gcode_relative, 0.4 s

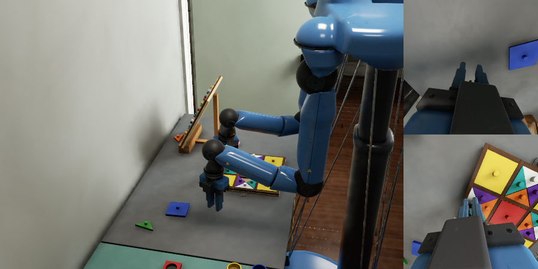R 430 -97 856, 16 -19 -97, -84 -55 -3, 10. L 390 215 865, 0 0 -100, 92 -39 0, 25. Base. Camera 60 1460 1858, 25 -84 -48, -97 -26 -4

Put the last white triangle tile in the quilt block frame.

T1 G91 G1 X-0.7 Y-0.2 Z-7.2 A0.5 B-1.0 C0.0 S0.2
